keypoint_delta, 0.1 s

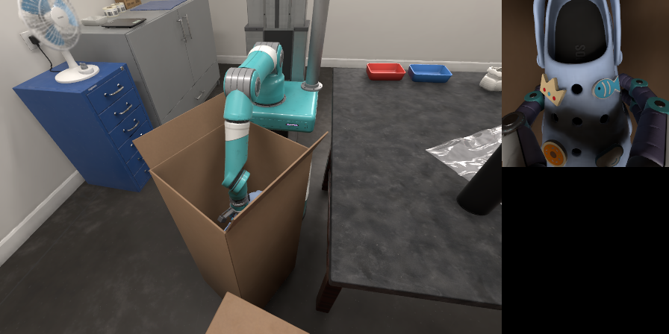R -77 745 487, 0 100 0, -74 0 67, 75, tips 0 -48 122, 10 40 124, -10 45 123. Camera 1199, -4 69 72, 100 6 0

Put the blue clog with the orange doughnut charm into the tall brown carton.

R500546500490500512512500492t500523499i500484499m500479499
